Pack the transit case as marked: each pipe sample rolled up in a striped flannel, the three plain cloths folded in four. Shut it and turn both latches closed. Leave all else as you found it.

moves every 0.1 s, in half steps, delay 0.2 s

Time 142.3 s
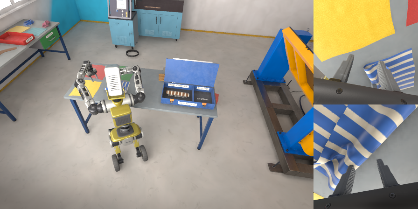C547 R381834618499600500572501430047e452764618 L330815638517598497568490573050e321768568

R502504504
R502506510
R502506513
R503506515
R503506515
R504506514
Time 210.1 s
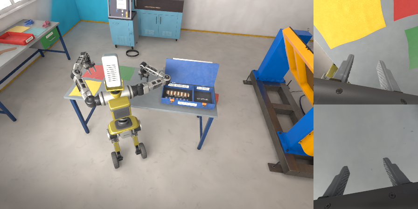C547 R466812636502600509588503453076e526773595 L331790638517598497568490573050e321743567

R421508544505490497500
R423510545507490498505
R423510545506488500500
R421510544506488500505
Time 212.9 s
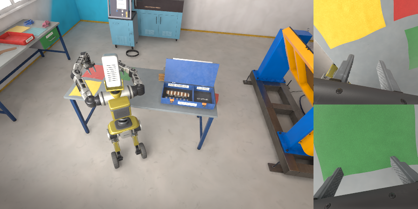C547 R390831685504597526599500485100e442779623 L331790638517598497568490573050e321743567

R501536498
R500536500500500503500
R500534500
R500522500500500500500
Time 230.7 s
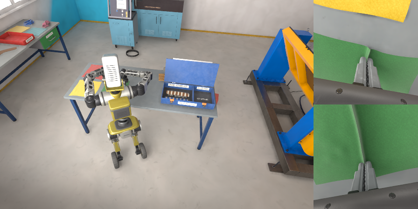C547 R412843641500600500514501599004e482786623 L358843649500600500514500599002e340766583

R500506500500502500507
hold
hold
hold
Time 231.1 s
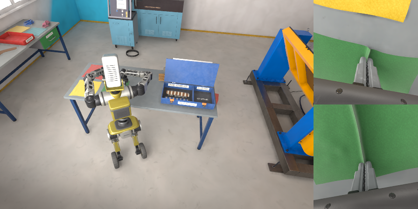C547 R412843641500600500515500599002e482786623 L358843649500600500514500599002e340766583

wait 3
R502486501 L498488499
R502468501 L498470499499500502500
R500456500 L500458500
R500456500 L500456500
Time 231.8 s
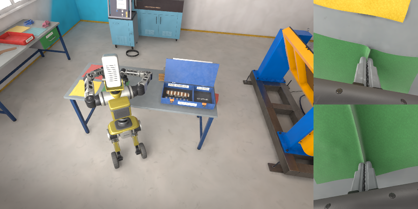C547 R412839641500600499515501599002e483785624 L358840649500600500514500599002e339764582

R500458500 L500458500
R500458500 L500458500
R500458500 L500458500
R502458501 L500458500
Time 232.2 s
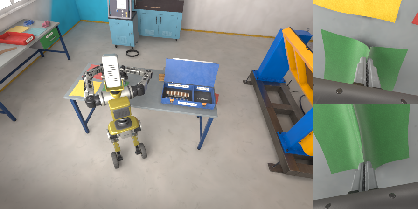C547 R412830641499600499515501599002e482781624 L358830649500600500514500599002e339758581

R500460500 L500458500
R500458500 L500458500
R500458500 L500460500
R500458503 L500458500
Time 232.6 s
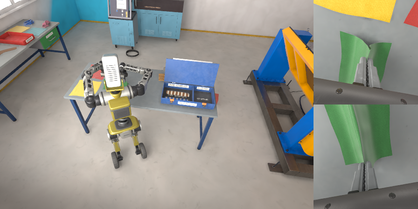C547 R412820641499600499515501599002e482777625 L358821649500600500514500599002e339754580

R500460500 L500458500
R500458500e496468502 L500458500e503490500
R500460500e497458500 L500460500e508482496
R500462500 L500462500
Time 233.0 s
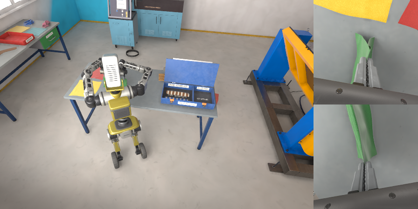C547 R412811641500600500515501599002e481772625 L358811649500600500514500599002e339750580

R500476500 L500474500
hold
hold
hold
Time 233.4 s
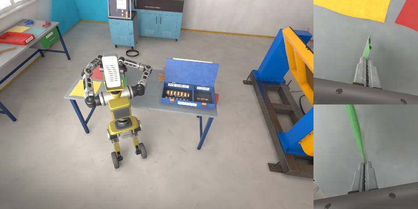C547 R412806641500600499515501599002e481767625 L358806649500600500514500599002e341747579

hold
hold
hold
hold
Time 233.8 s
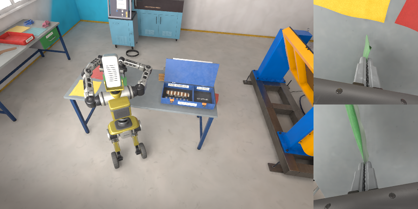C547 R412806641500600499515501599002e481767625 L358806649500600500514500599002e341747579

hold
hold
hold
hold
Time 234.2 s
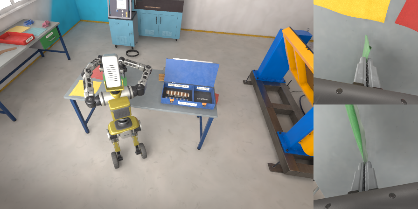C547 R412806641500600499515501599002e481767625 L358806649500600500514500599002e341747579

hold
hold
hold
hold
R499508489500498500500 L499508489
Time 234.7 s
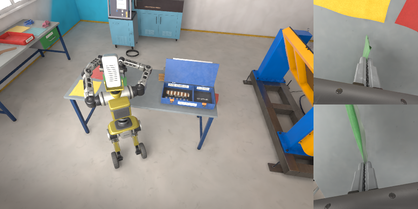C547 R412806641500600499515501599002e481768625 L358806649500600500514500599002e341747579

R497516476501498498500 L497518476
R495520472 L495520472
R495520472501500498500 L496520473503502500500
R496520473503500500500 L495518475504502498500
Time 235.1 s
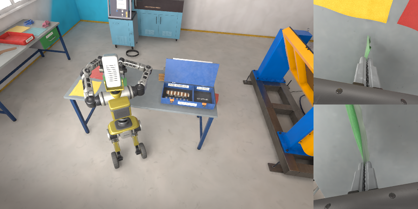C547 R412808638500600500514500599002e481769625 L358808645500600500514500599002e336746577

R496520473506500500500 L495518475506500500500
R498520475506500500500 L496520473506500500500
R497522476506500500500 L498522475507500498500
R497522476507500498500 L495522478507500498500
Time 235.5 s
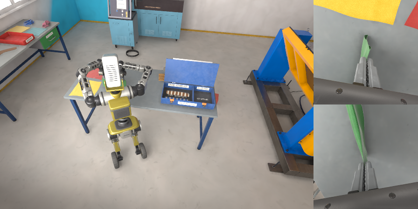C547 R411813632501600504514496599002e481770625 L357813640500600503515497599002e329743572

R497522476507500498500 L495522478507500498500
R497524476508500499500 L495522478507500498500
R498524477508500499500 L498524477508500499500
R497524479507500498500 L497524479508500499500
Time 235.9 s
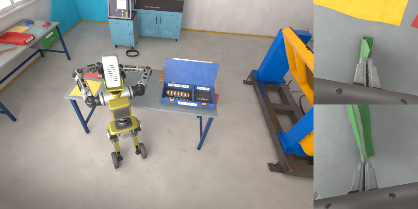C547 R410817627502600509514491599002e481772625 L356818634501600509515491598002e323742568

R497524479507500498500 L497524479507500498500
R497524479508500499500 L495524478507500498500
R498524477508500499500 L495524478508500499500e479504485
R498524477508500499500 L497522479508500499500e473512485
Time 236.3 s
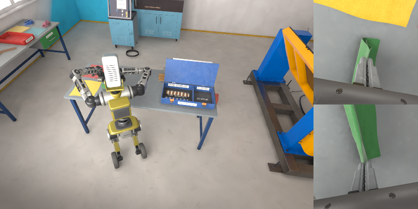C547 R409823622503599515514485598002e479774626 L355823630503599515515485598002e319741564

R497522479507500498500 L497524479507500498500e475514487
R497522479507500498500 L495524478507500498500e476514485
R498524477508500499500 L497524476508500499500e473520485
R497524476508500499500 L497522476508500499500e476518485
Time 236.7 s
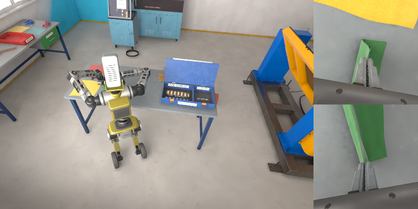C547 R409828617504598521514479597002e476777626 L354828625504598521515479597002e313744561

R497522476507500498500 L497522479508500499500e476520485
R498522477507498498500 L495522478508500499500e475524484
R498522477508498499500 L495522478507500498500e477520483
R497522476508500499500 L497522476506500500500e477524483
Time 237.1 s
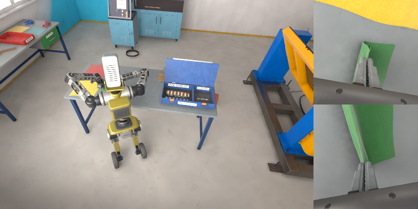C547 R408833612504596527514473595002e471779626 L354833620504596527515472595002e307748557

R497520476507502498500 L497520476506500500500e474532481
R498520475504500498500 L495520475506500500500e473538480
R498518475504500498500e473498501 L495518475506500500500e476534479
R499512483503500500500e483490501 L497510485e488518487
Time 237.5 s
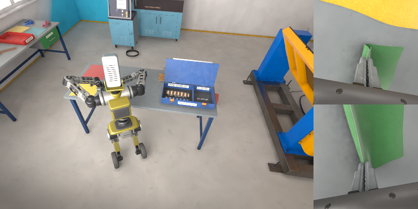C547 R407838607505594532513467594002e465782626 L353838615505595532514467593002e302755553

L498504496e495508496
hold
hold
hold
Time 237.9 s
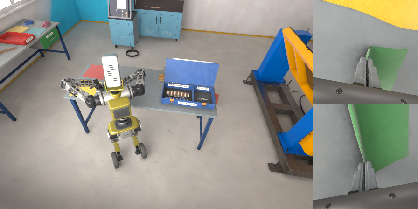C547 R407840604505594534513466593002e463781626 L353840612505594534514466593002e300757551

hold
R500498500500502500510 L498496499500498500509
R500496497500502500518 L498496496500498500518
R498494496 L500496494
R497494495500500500508 L501496496500500500508
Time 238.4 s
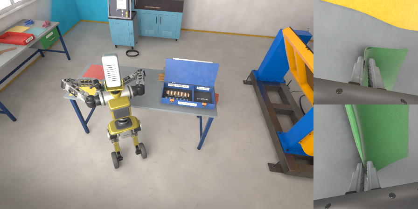C547 R407840603505594534514466593020e463781626 L352840611505594534514466593020e299757551

R498496496 L501494496
R500496497e496486502 L500494494
Re494486500
hold
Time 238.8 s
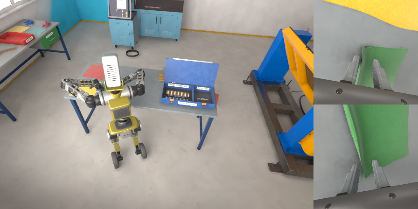C547 R407839603505594534514466593028e462780627 L352838610505594534513466593028e299757550

hold
R500500500
R500496497 L500498500
R498472490494500500500 L500484494496500502500
R496448486487500502503e504464501 L499468489492500501503
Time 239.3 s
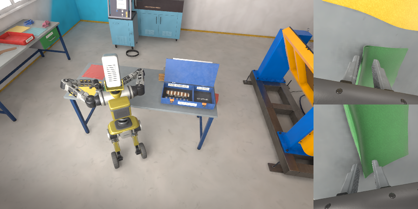C547 R407838602505594534514466593028e461779627 L352838610505594534513466593028e299757550

R498452490488510505500e507462501 L501462490492500501500
R497470497489524507505 L498464493490500502500e505474497
R494480508492530506500 L496468499490504502500
R491484514492532506500 L493470505493506502500
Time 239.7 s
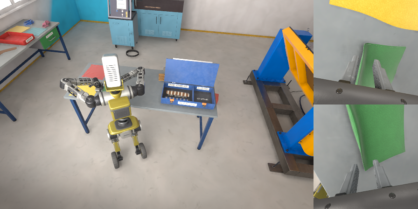C547 R406830600504596526520473594033e463773627 L352832608504596529514471595031e299752548

R487488518492534506500 L489472507493506502500
R485488521494534508503 L483472511493506502503
R483490523494534508500 L480474514493506502500
R481490526494534508500 L477474518493506502500
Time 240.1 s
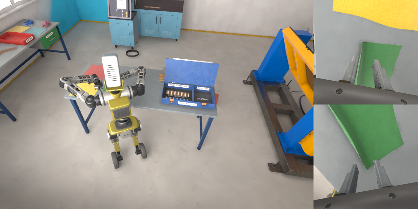C547 R404826603505598519544481588036e465773627 L350825609504597523518477596031e300749548

R481492526494534508500 L475474521493506502500
R481494526494532508504 L471476522493506502503
R479494524495532506500 L471476522493506502500
R479494522495534506500 L469478524495506503500
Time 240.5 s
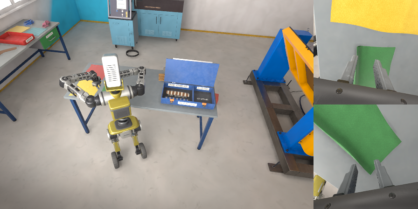C547 R400824609503599513567488574040e465773627 L345819613503598517523482596037e301748548

R479494519495534506500 L471478525495506503500
R480494517496534505500 L472476524493506502503
R480494517496534502500 L475476523493506502500
R480496517496534502500 L475478523493506502500
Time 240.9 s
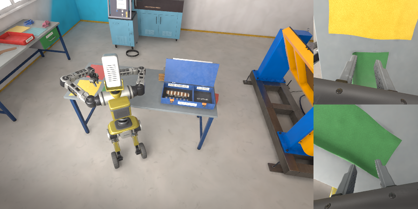C547 R395823614501600508584494554040e463774627 L338814619502599512528488595040e302748550

R480496517497534503500 L476478522495506503500
R480496517497534503500 L479478522496506502500
R479494519497534503500 L481478523494506500500
R477496518497534500500 L482478524493506502500
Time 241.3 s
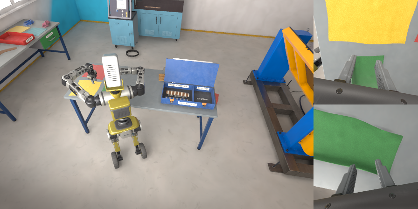C547 R391822617502600505595497531040e460774627 L333809624501600507533493594040e305747554

R476496516497534500500 L484478525496506502500
R476496516497534503500 L481478526496504502500
R476498516497534503500 L481480526494504500500
R477500515497532503500 L485482527494506500500
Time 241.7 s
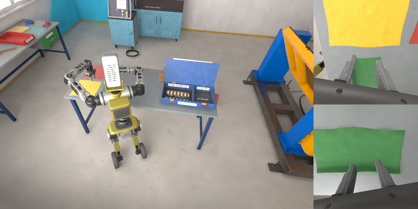C547 R386821621502600502600498504040e456774626 L329804629501600503537497593040e309747559

R485500508499520502500 L491488516
L496496505
hold
hold
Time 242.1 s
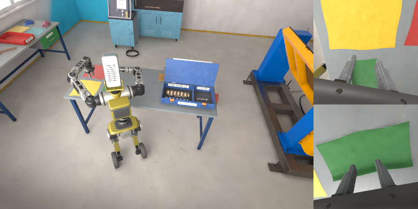C547 R382821624500600500599500485040e453774626 L326801633501600500540500592040e313747563

R503516497500500500503 L500500500
R502534494500500500506
R501540493
R501538493
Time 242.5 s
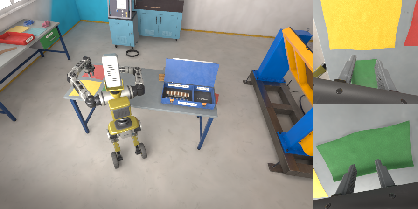C547 R382823623500600500599500485046e454776626 L326800633500600500539500592040e312747562

R501538496
R503540497500500500504
R501538498
R500538500
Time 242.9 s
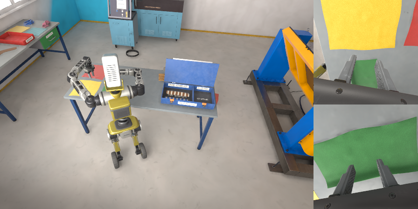C547 R382832622500600500599500486050e454780626 L326800633500600500539500592040e312747562

R500538500
R500536500
R498522499
hold
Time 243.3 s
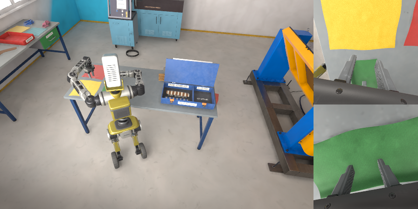C547 R382840622500600500599500486050e454784625 L326800633500600500539500592040e312747562

R500500500
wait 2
R500502500
hold
R500502500
